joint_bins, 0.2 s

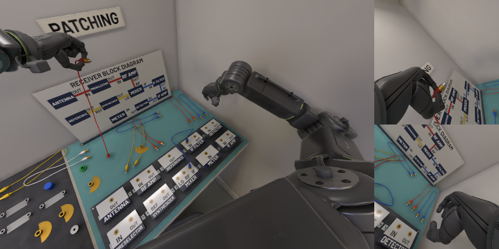R joints 38 62 -32 122 50 -81 25, 501 -287 1053, 4 -17 -99, 97 26 0, 12, tips 15 22 91, 14 57 92, 5 37 62, -8 34 56, -18 32 50. L joints 125 49 -114 106 76 -26 40, 598 105 1258, 41 -29 -86, -71 50 -50, 1, tips 15 -28 90, 16 -47 91, 5 -38 53, -9 -36 47, -19 -35 43. Torso joints 789. Base. Head -22 51. Camera 124 -28 1453, 58 -23 -78, -37 -93 0

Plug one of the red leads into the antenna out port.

128 128 128 128 128 128 128 41 128 128 128 128 128 128 128 128 128 128 128 128 128 128 128 117 108 123 106 148 128 108 0 128 128 128 128 128 128 128 128 128 128 128 128 128 128 128 128 128 128 128 128 128
